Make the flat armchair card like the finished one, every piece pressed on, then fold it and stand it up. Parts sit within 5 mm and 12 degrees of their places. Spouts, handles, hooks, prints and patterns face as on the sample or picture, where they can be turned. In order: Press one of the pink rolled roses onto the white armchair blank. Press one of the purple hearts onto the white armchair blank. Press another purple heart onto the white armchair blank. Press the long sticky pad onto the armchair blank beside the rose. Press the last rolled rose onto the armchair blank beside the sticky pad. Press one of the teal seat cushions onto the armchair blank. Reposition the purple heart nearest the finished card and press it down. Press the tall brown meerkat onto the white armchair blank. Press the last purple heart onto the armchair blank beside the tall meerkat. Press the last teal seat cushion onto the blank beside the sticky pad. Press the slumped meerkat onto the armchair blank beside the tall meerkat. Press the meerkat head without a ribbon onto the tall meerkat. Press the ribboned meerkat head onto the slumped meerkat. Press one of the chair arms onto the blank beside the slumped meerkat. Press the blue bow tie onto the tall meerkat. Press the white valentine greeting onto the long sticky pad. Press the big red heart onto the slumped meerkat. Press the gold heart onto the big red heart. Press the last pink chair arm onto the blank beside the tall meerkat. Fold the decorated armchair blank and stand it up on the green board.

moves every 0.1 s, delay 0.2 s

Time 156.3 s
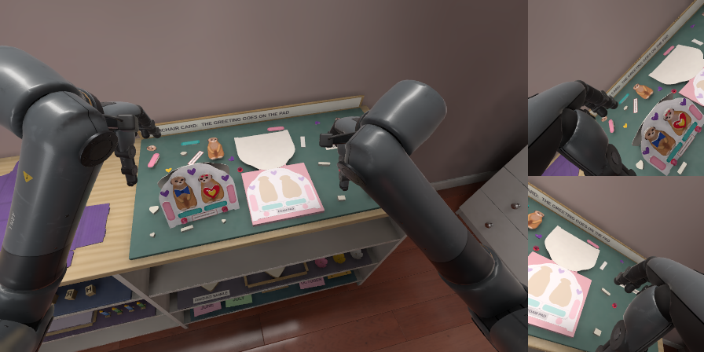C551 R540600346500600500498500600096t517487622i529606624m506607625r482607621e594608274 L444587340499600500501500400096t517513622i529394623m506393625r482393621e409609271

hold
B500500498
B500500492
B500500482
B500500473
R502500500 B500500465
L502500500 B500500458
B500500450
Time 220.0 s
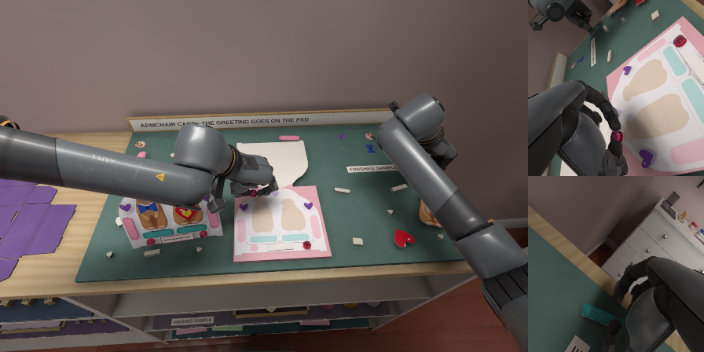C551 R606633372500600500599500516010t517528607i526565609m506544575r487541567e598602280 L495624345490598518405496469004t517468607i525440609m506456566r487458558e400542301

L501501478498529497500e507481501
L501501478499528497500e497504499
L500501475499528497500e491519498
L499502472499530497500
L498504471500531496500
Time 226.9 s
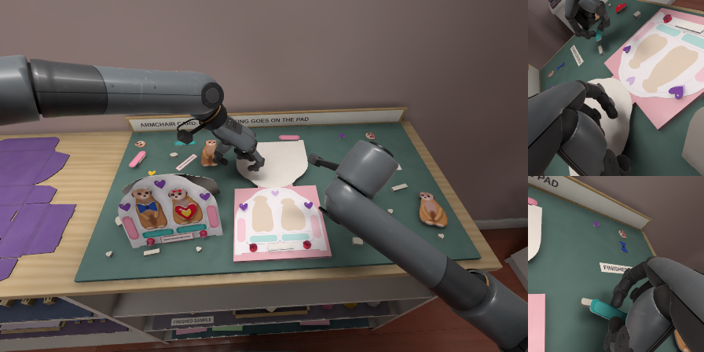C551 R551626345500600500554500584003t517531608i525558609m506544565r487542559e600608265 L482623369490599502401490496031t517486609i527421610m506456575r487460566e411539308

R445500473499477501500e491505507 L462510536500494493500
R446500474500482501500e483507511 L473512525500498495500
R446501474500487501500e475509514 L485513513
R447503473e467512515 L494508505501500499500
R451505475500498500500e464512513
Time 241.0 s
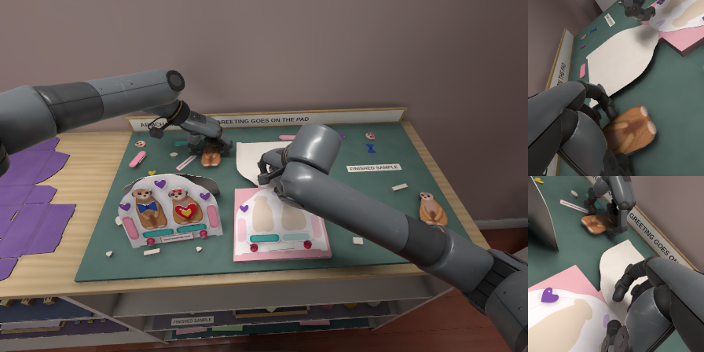C551 R509625351496600491467507594012t517526608i526567609m506543574r487540567e592603284 L463633387501600501402501481027t517484608i527423609m506456573r487460565e410553309

R546500545501531504500 Lt500496499m500500497
R546500545502531503500 Lm500500497r500500497
R546500545503532503500 Lm500500497
R546500545503532503500
R545501544503531503500 Lm500499498r500499499
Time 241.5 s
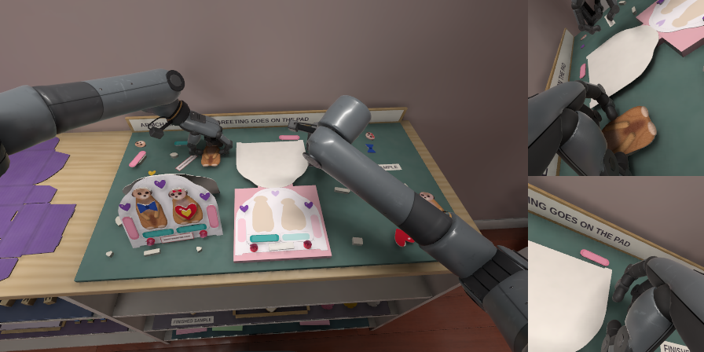C551 R534625377484599497525507597012t517526608i526567609m506543574r487540567e591602286 L463633387501600501402501481026t517483608i527424609m506456569r487460561e410553309

R542505542504530503500e488490518
R538510538504527502500
R527514527503519501500 Lm500500499r500499499
R515517515502510500500
R505511506502504499500
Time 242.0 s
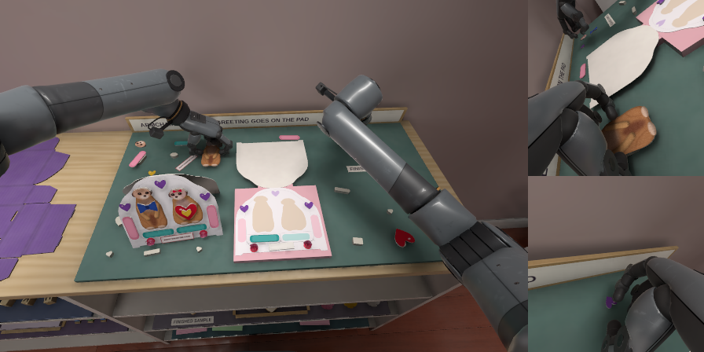C551 R558628400480597512573506568012t517526608i526567609m506543574r487540567e584598295 L463633387501600501402501481027t517483608i527424609m506455566r487459559e410553309

R501504502
hold
hold
L500498500t501495499i500505499
L500495500t501493499i499508499
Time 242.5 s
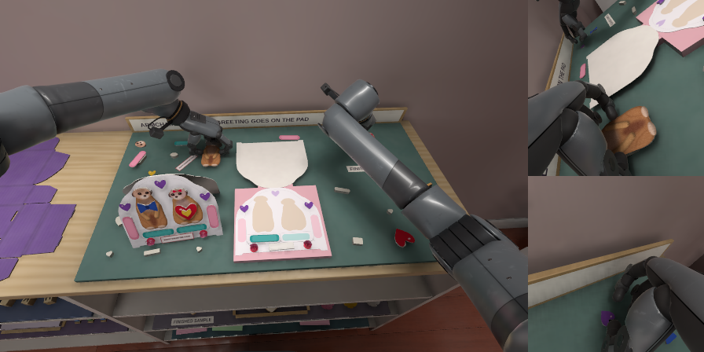C551 R562632405482597516579505561012t517526608i526567609m506543574r487540567e582597297 L463633387501600501402501481027t517483608i527424609m506456565r487458558e410553309

L500490500t501492499i499508498m500500499r500499499
L503484500500502500500
L513477499500509500500i499508497
L525474497500518500500r500500499
L534480486500525500500e520495511
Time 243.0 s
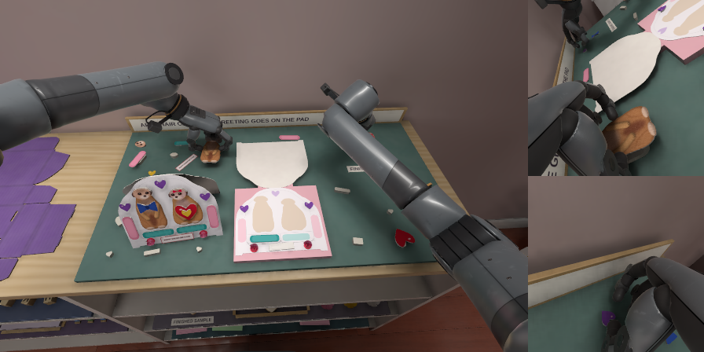C551 R562632405482597516579505561012t517526608i526567609m506543574r487540567e582597296 L464628387501600500401501484026t517483608i527424609m506456564r486457557e410552308

L539489472500528500500e516494508
L537496459499523500500
L533498452499516500500
L526499451500505500500
L522500453500495500500e480483488
